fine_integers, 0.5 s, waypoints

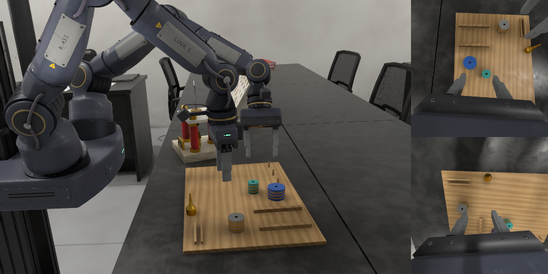R 487 -213 133, 0 0 -100, -17 99 0, 54. L 595 -73 120, -2 -43 -90, -100 3 1, 62. Base. Camera 473 -1026 483, -3 95 -31, 100 1 -6
48742,-21321,13270,2649,-31284,-59,5402,59520,-7308,11990,19389,-19978,4287,6156,0,0,0

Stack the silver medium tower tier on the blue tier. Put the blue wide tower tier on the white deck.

51037,-27514,8062,8061,-30360,-113,5402,62572,-12516,8327,21479,-18128,4915,6156,-1,-1,-2
